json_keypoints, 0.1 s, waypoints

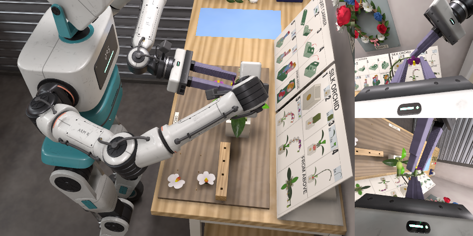R 568 -87 362, -1 76 -65, 0 65 76, 0. L 522 -85 364, 97 1 -23, 1 -100 -1, 42. Base. Camera 549 -896 1149, -15 64 -75, 99 16 -6
{"right": {"points": [569.0, -178.8, 439.9, 568.4, -93.7, 354.7, 568.3, -80.7, 370.0]}, "left": {"points": [405.5, -85.9, 391.9, 522.3, -116.0, 363.5, 522.0, -54.2, 364.0]}, "base": [0.0, 0.0, 0.000]}

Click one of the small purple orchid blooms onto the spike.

{"right": {"points": [564.7, -176.8, 439.1, 560.4, -92.0, 353.7, 560.2, -79.0, 369.1]}, "left": {"points": [413.9, -83.4, 392.5, 531.0, -108.3, 364.5, 530.4, -55.3, 364.9]}, "base": [0.0, 0.1, 0.000]}
